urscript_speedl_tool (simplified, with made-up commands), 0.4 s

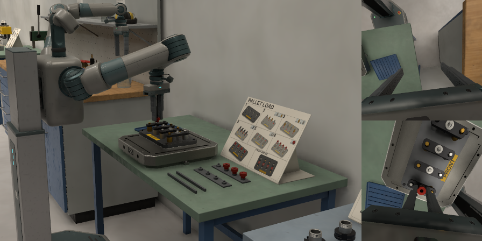R -115 551 2299, 0 100 0, -74 0 -68, 28. L -344 309 2864, 0 100 0, -47 0 88, 128. Base. Camera 703, 0 24 97, 100 0 0

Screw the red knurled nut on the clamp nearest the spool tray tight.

right: speedl(in_tool([0.000, 0.000, 0.000, 0.00, 0.00, 0.00]), a=5)
right: rq_move(255)
left: speedl(in_tool([0.000, -0.001, 0.000, 0.00, 0.00, 0.00]), a=5)
left: rq_move(0)
set_base([0.000, 0.000, 0.000])
